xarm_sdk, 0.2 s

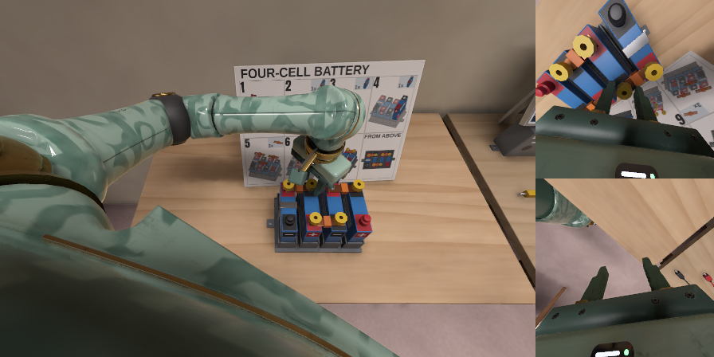R 402 -341 187, 1 0 -100, 100 -7 1, 60. L 395 90 144, -1 0 -100, 34 94 0, 34. Base. Camera 109 35 607, 45 27 -85, 52 -86 0
right.set_servo_cartesian([402.0, -341.3, 186.9, 179.4, 0.2, 85.7])
right.set_gripper_position(467)
left.set_servo_cartesian([394.7, 89.9, 144.3, -179.8, -0.3, 160.1])
left.set_gripper_position(263)
base.move(0.0, 0.0, 0.0)

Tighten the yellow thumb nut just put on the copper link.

right.set_servo_cartesian([402.0, -341.3, 187.0, 179.4, 0.2, 85.7])
left.set_servo_cartesian([395.1, 89.8, 143.9, -179.8, -0.3, 187.6])
base.move(0.1, 0.1, 0.0)
